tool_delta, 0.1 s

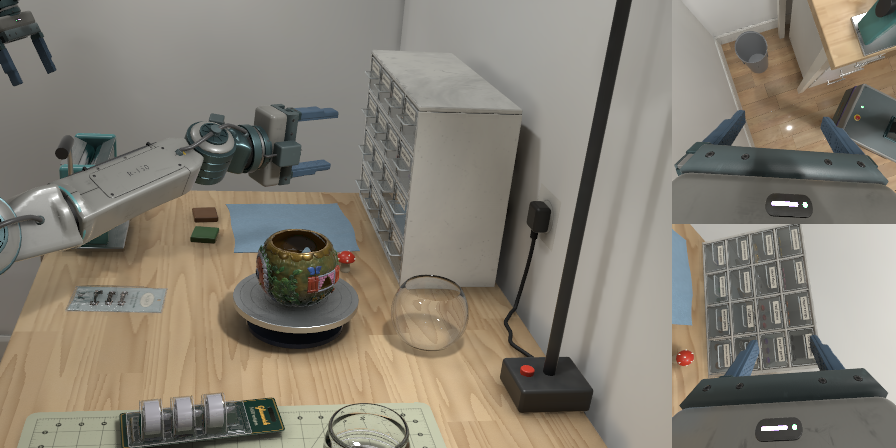R 10 387 1226, 79 4 61, 8 -100 -3, 74. L -600 437 1708, 42 90 -10, -26 1 -96, 110. Camera 614, 3 39 92, 100 -7 0

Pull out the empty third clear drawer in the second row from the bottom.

R508483523509479549500 L500500500500500500500
